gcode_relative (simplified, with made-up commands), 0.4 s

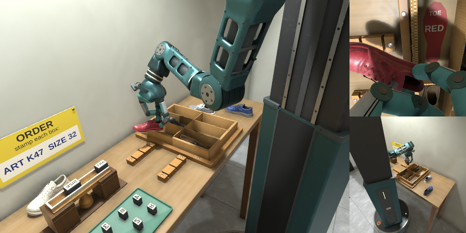R 193 -350 925, -3 6 -100, -100 7 4, 28, tips 0 30 107, 13 8 152, -19 11 154. Base. Camera 410 349 1356, -33 -80 -49, -91 41 -6

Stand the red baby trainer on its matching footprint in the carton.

G91 G1 X-21.8 Y-9.7 Z1.3 A10.6 B17.9 C-25.1 S13.8
